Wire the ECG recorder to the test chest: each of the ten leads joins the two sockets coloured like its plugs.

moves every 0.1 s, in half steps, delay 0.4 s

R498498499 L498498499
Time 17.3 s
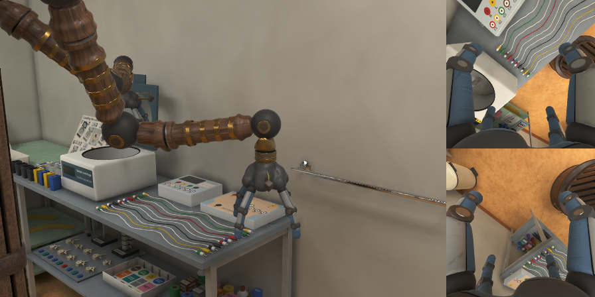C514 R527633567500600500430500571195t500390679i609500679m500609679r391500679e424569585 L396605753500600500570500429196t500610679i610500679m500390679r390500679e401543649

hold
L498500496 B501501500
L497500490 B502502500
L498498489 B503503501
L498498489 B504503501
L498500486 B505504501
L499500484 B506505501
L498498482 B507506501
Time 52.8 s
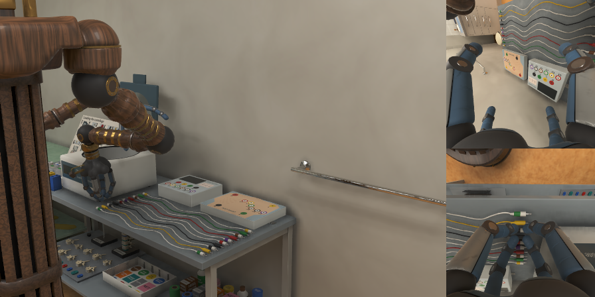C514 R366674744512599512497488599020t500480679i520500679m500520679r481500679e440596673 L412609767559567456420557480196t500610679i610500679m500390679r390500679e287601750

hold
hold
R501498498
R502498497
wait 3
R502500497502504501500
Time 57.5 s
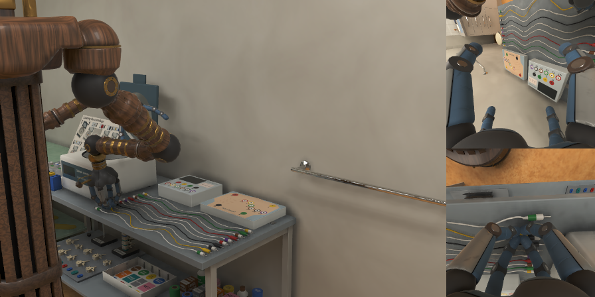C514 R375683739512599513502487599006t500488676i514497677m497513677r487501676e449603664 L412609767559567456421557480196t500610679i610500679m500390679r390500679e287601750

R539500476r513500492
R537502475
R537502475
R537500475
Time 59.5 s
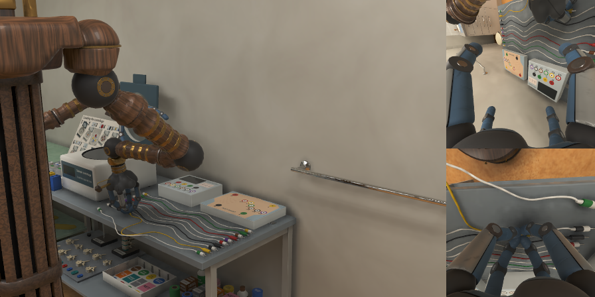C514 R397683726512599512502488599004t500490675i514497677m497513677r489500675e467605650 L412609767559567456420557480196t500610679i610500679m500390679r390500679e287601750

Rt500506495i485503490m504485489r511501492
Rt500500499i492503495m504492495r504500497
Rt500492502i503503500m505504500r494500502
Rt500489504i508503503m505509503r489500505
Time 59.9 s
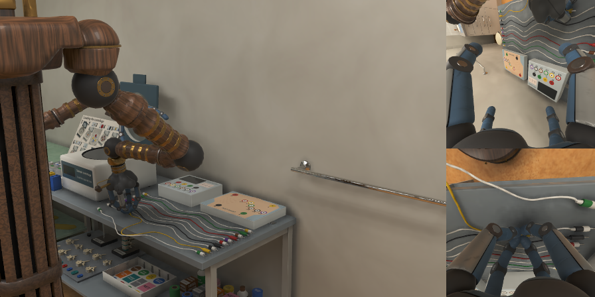C514 R397683726512599512502488599004t500490675i514497677m496513677r489500675e467605650 L412609767559567456420557480196t500610679i610500679m500390679r390500679e287601750

hold
Ri506502502m501506502
Ri502500500m500502500
Rm499500500
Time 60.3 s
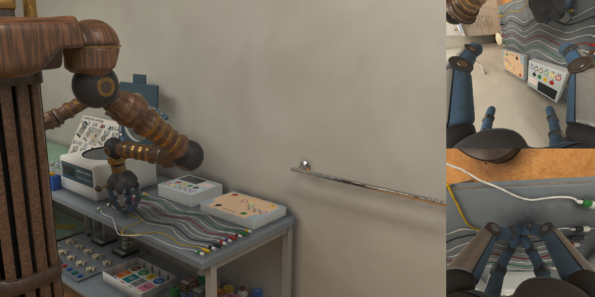C514 R397683726512599512502488599011t500485676i516498677m499515677r486500675e467605650 L412609767559567456420557480196t500610679i610500679m500390679r390500679e287601750

Rt500501500i499500500r501500500
Ri499500500m499499500
hold
R500496497
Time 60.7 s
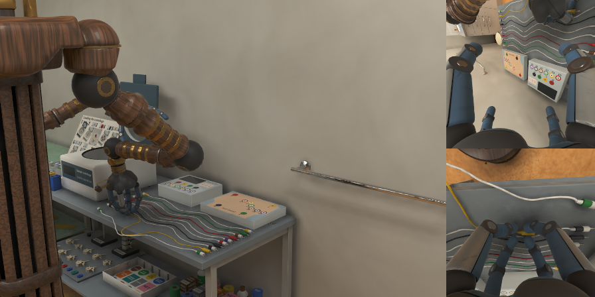C514 R397683726512599512502488599024t500478679i522500679m501522679r478500679e467605650 L412609767559567456420557480196t500610679i610500679m500390679r390500679e287601750

R500482497
R501452498
R501422498
R501402498e517462522
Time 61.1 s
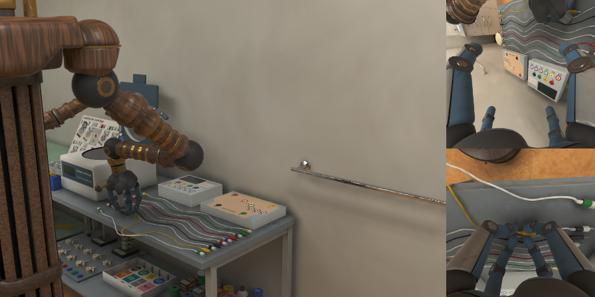C514 R397683726512599512502488599023t500479679i521500679m500521679r479500679e467605650 L412609767559567456420557480196t500610679i610500679m500390679r390500679e287601750

R500398497e516458526
R500408497e510464524
R500430497e505472518
R500458497
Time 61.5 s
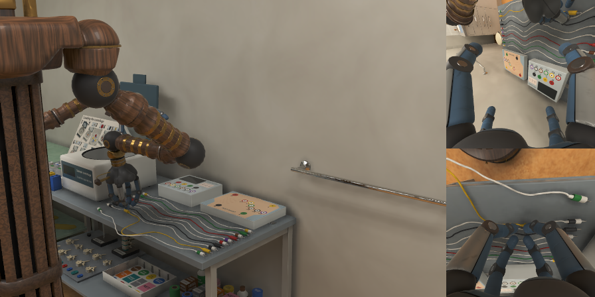C514 R397671726512599513502487599022t500479679i521500679m500521679r479500679e470600652 L412609767559567456421557480196t500610679i610500679m500390679r390500679e287601750

R500480497
R500492497
hold
hold
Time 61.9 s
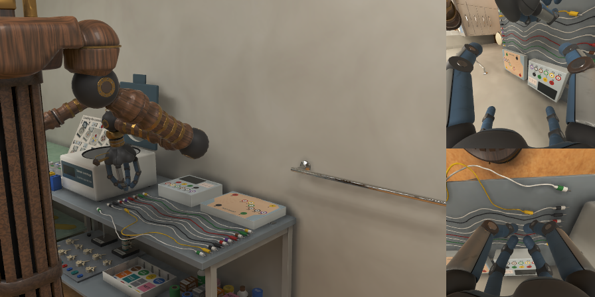C514 R397653726512599513502487599022t500479679i521500679m500521679r479500679e472594656 L412609767559567456421557480196t500610679i610500679m500390679r390500679e287601750

R500500497
hold
hold
R500500497
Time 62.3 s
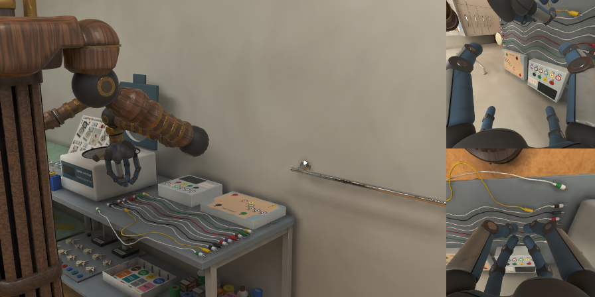C514 R397651726512599512502487599022t500479679i521500679m500521679r479500679e472594656 L412609767559567456420557480196t500610679i610500679m500390679r390500679e287601750

hold
hold
hold
Rt500499500i501500500r499500500
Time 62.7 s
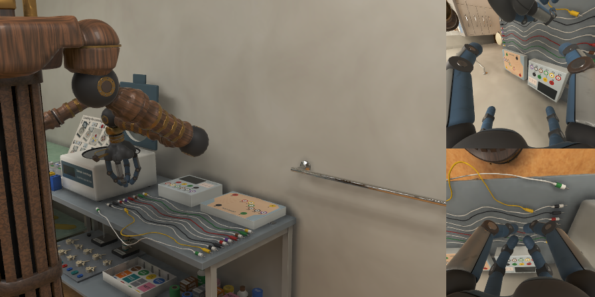C514 R397652726512599512502488599022t500479679i521500679m500521679r479500679e472594656 L412609767559567456420557480196t500610679i610500679m500390679r390500679e287601750

Rt500487505i517500506m500512505r484500506
Rt500459509i560500509m500541509r443500509
Rt500436505i590500498m500570504r404500495
Rt500435497i594500479m500573495r400500475
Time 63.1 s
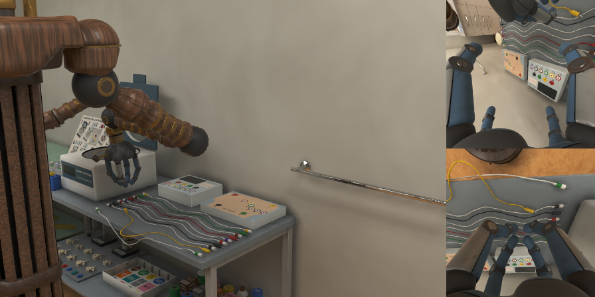C514 R397652726512599512502488599022t500479679i521500679m500521679r479500679e471594656 L412609767559567456420557480196t500610679i610500679m500390679r390500679e287601750

Rt500451491m500550491r432500471
Ri530500483
Ri515500490r486500489
Ri512500490
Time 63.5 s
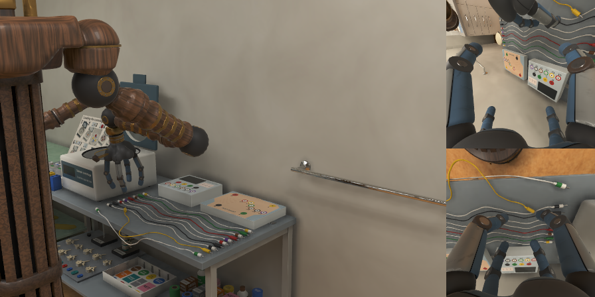C514 R397652726512599512502488599128t500425687i593500686m500573688r406500686e472594656 L412609767559567456420557480196t500610679i610500679m500390679r390500679e287601750

Rt500502500 Li499500500m500501500r501500500
R500498497500498500500t500514500m500495500 L497498498t500494500i494500500m500506500r506500500
R500494500499494502500m500489500 L488496499t500488500i488500500m500512500r512500500
R498486503496482502500t500510499m500489499 L467492506499502502500t500489500i489500500m500512500r511500500
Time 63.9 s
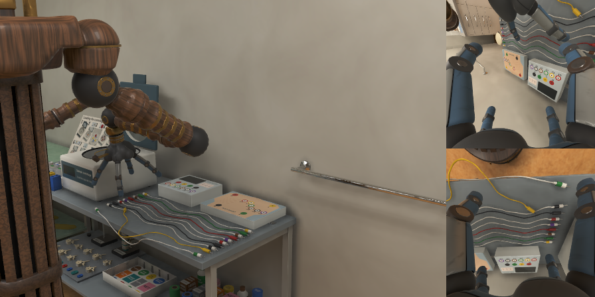C514 R397652726512599512502488599195t500389679i639500663m500609679r356500659e471594656 L412609767559567456420557480196t500610679i610500679m500390679r390500679e287601750

R496476509492468504500t500506499m500490499 L436488514498502503500t500492500i489500500m500511500r511500500
R493468517488454506500t500505500m500489500 L407486520499502504500t500494500i489500500m500511500r511500500
R491462523485446507500t500505500m500488500 L384484526499504504500t500495500i489500500m500511500r511500500e440480487
R491462520487446508500t500506500m500488500e500452532 L372480529498506506500t500494500i489500500m500511500r511500500e436472487
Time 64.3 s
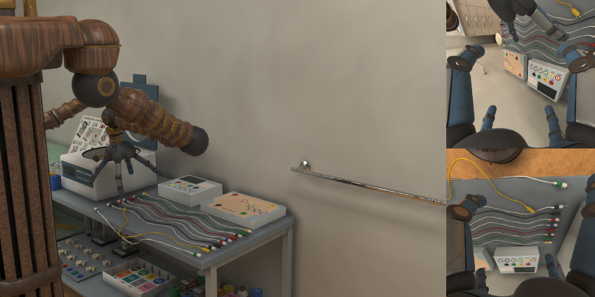C514 R397651726511599512498489599178t500403679i646500657m500600680r355500658e472593657 L410608768559567456420557480181t500600679i600500679m500400679r400500679e285601749

R493466517488452506500t500507500m500488500 L370480531497506508500t500493500i489500500m500511500r511500500e436464487
R498476513492456504500t500507500m500488500 L380482528497504508500t500492500i489500500m500511500r511500500e430444492
R497488508496456502500t500507500m500488500 L395484524498504506500t500491500i489500500m500511500r511500500e436446494
R495494507499450502500t500508500m500488500 L424486517499504504500t500491500i488500500m500512500r512500500e458460497
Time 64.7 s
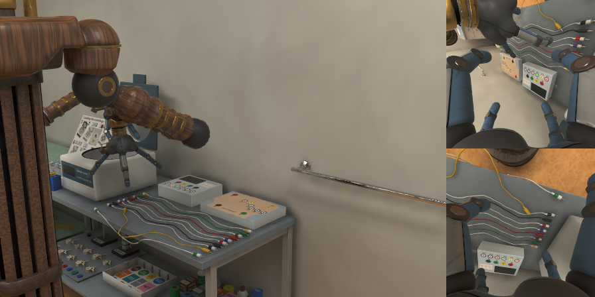C514 R394644731503600505463497593157t500410679i646500657m500586679r355500658e473584662 L389606773556568454418555481159t500592679i587500679m500414679r413500679e272598745

R496496509500440500500t500508500m500488500 L458492507t500491500i488500500m500512500r512500500e477470501
R499496509500436500500t500508500m500488500 L482496502500502503500t500491500i488500500m500512500r512500500e489478505
R497496508502434501500t500508500m500488500 L494498498500500503500t500491500i488500500m500512500r512500500
R494496508502432501500t500510500m500488500 L500498497t500489500i488500500m500512500r512500500
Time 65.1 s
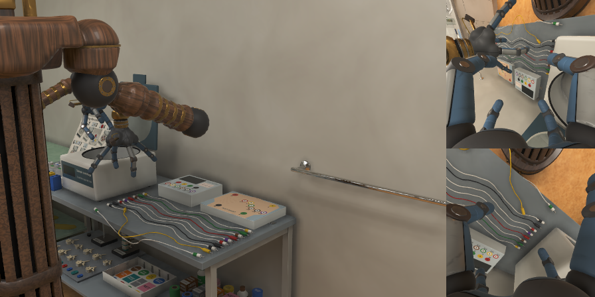C514 R393640733500600500433500574133t500419679i646500657m500572679r355500658e472578666 L364602779553570451416551482135t500581679i573500679m500427679r427500679e259589742

R494496508500432500500t500512500m500488500 Lt500488500i488500500m500513500r512500500
R493502510500434500500t500512500m500488497 Lt500488500i487500500m500513500r513500500
R494512508500436500500t500512500m500488492e491484513 Lt500487500i487500500m500513500r513500500
R495534507502446501500t500512500m500489490e491494509 Lt500487500i487500500m500513500r513500500
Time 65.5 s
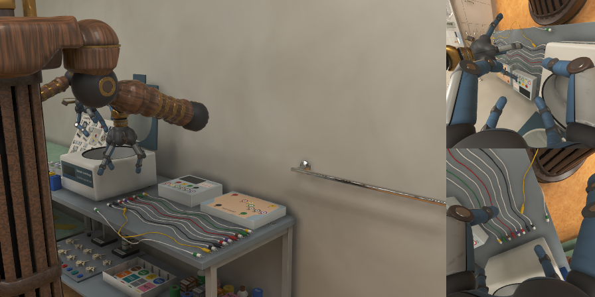C514 R392640736500600500405500532108t500429679i646500657m500557679r355500658e472573669 L360602780552570451415550483109t500570679i559500679m500442679r441500679e257586742

R497556505502460501500t500512499m500489487 Lt500487500i487500500m500512500r513500500
R499574502502476501500t500512494m500489492 Lt500487500i494500500m500506500r506500500
R501584498t500511489m500489495 Lt500487499i495500499m500505499r505500499
R501588496501498498500t500510488m500490499 Lt500495498i491500497m500509497r509500497
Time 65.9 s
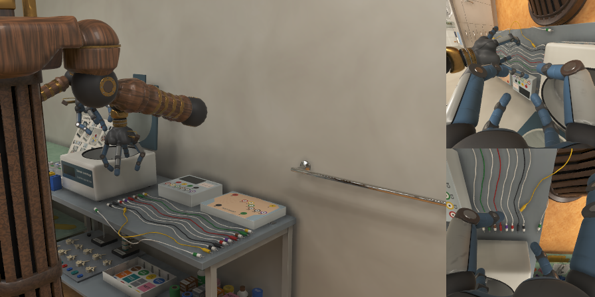C514 R391642739500600499401500483077t500445679i646500657m500541673r355500658e470570671 L360602780551570451415550483077t500553679i543500679m500457679r457500679e257586742

R498588496t500512490m500488499e479538495 Lt500485492i473500487m500526487r527500487
R500578497t500510495m500489500e481532496 Lt500496500i500500501m500499500r500500501
R501566496t500507498m500494500e485530494 Lt500490497i489500495m500511495r511500495
R500544497t500504500m500496500e488522496 Lt500507504i514500506m500487506r486500506
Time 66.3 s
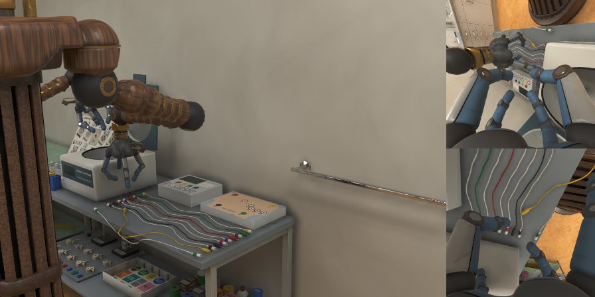C514 R391659740499600499405499468047t500461670i646500657m500528663r355500658e467578669 L360602780551570451415550483051t500537679i534500679m500467679r466500679e257586742

R500522497502500501500t500504500e491512499 Lt500502501i504500501m500496502r496500501
R501506498t500504500 Lt500504503i511500504m500489504r489500504
Rt500506499 Li506500502m500494502r494500502
Rt500506500
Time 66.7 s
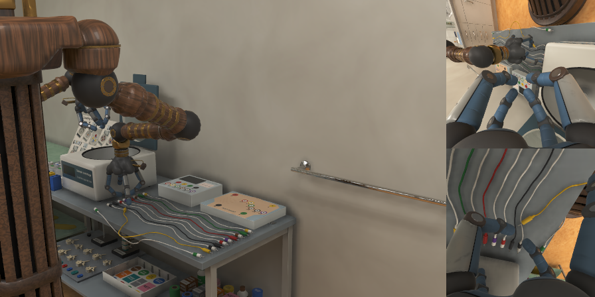C514 R391676739500600499405500468025t500473663i646500657m500517663r355500658e464584668 L360602780551570451415550483028t500527675i520500674m500479674r480500674e257586742

R500498497t500505500 Lm500498501
Rt500502500m500500499
R500498497500502500500t500503497i498500502m500495496r502500502
R500498497500504500500t500502500i500499500m500500499r499500500
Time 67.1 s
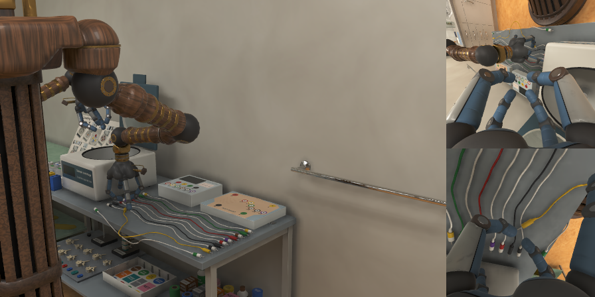C514 R391678740500600500405500468018t500479663i646500657m500516663r355500658e464585668 L360602780551570451415550483043t500532678i531500678m500469678r469500678e257586742

R498498499500508500500m500501501
R499500502500514500500i501500499
R499504502500518500500
R497510500500516500500
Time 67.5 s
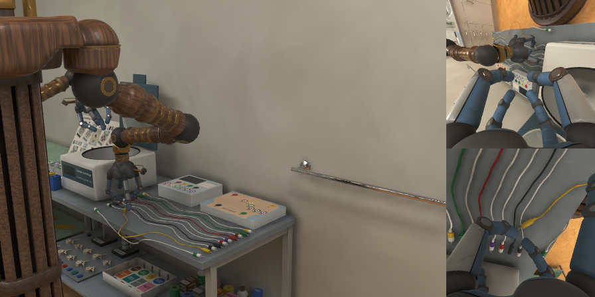C514 R391678740500600500405500469011t500483662i645500658m500514661r355500658e464585668 L360602780551570451415550483045t500532679i532500678m500468679r468500678e257586742

R498520499500512500500r498500498
R500530497
R500532497
R500530497
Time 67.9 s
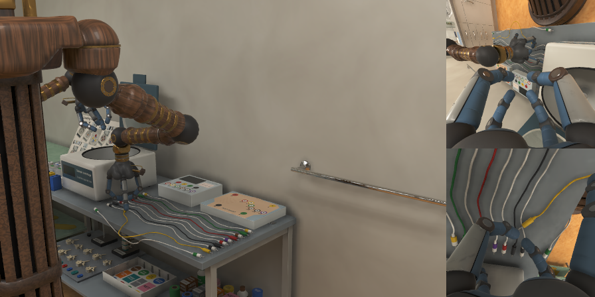C514 R390679740500600499402499479012t500484663i646500657m500515663r356500659e462587668 L360602780551570451415550483045t500532679i532500678m500468679r468500678e257586742

R501522498503500500500r497500497
R500512497
hold
hold
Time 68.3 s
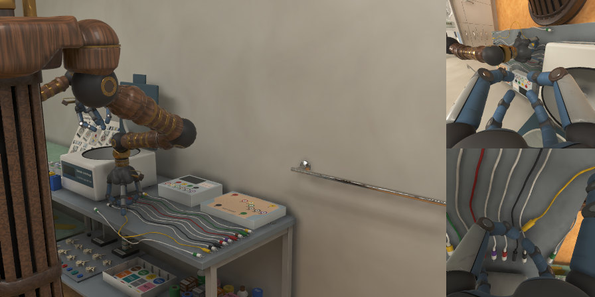C514 R390685740500600499401499483012t500484663i646500657m500515663r356500660e460590667 L360602780551570451415550483045t500532679i532500678m500468679r468500678e257586742

hold
R501498498
hold
R501496498
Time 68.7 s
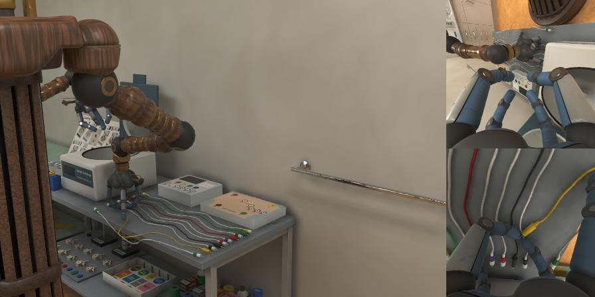C514 R390688740500600500401500483012t500484663i646500657m500515663r356500660e460591667 L360602780551570451415550483045t500532679i532500678m500468679r468500678e257586742

hold
hold
Rt500501500r498500498
Rt500505500m500495500
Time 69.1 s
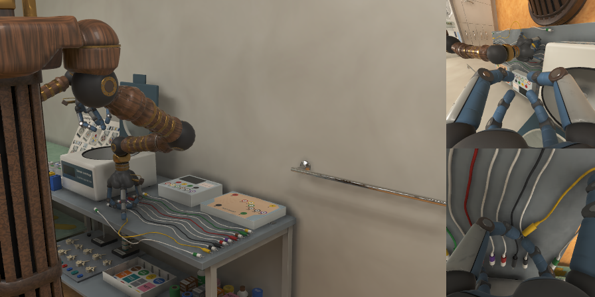C514 R390688741500600500401500483012t500484663i646500657m500515663r356500660e460591667 L360602780551570451415550483045t500532679i532500678m500468679r468500678e257586742

Rt500505500
Rt500505500m500495500r497500497
Rt500505500m500495500
Rt500505500m500495500
Rt500505500m500494501
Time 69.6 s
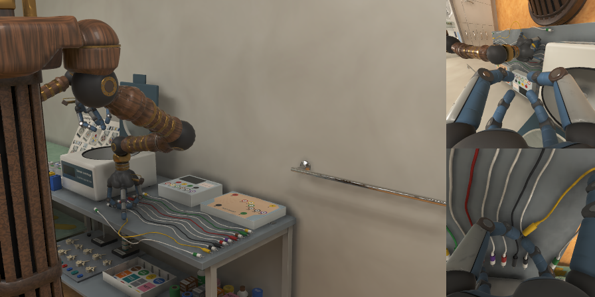C514 R390688741500600500401500483007t500487663i646500657m500513663r357500661e460591667 L360602780551570451415550483045t500532679i532500678m500468679r468500678e257586742

Rt500500499m500498499
Rt500505496i497500503m500492494r498500498
Rt500507495i495500504m500491493r499500499
Rt500507495i494500505m500490493r501500500
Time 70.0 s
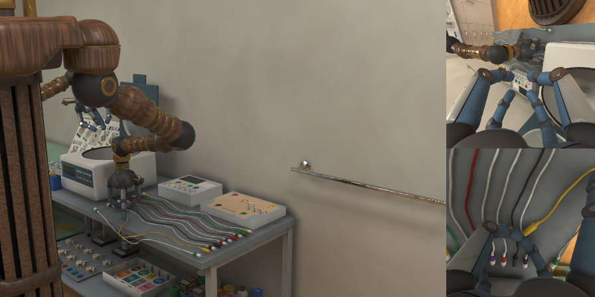C514 R390688741500600500401500483000t500492664i646500657m500508664r358500661e460591667 L360602780551570451415550483045t500532679i532500678m500468679r468500678e257586742

Rt500508495i493500505m500489492
Rt500508494i495500504m500488491r500500499
R501488498t500508493i495500504m500487490r498500498e500490507
R501474498e504484508
